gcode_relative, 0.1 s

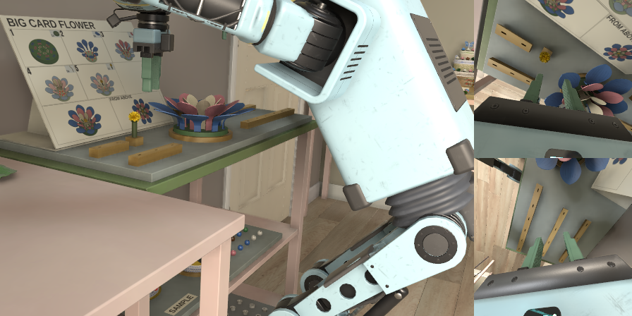R 458 -191 1061, 0 0 -100, 79 61 0, 40. L 450 197 951, 2 0 -100, 30 -95 0, 40. Base. Camera -244 1119 1085, 44 -86 -25, -88 -47 5

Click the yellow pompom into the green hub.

T2 G91 G1 X4.4 Y7.7 Z-4.1 A0.0 B0.2 C0.0 S39.6
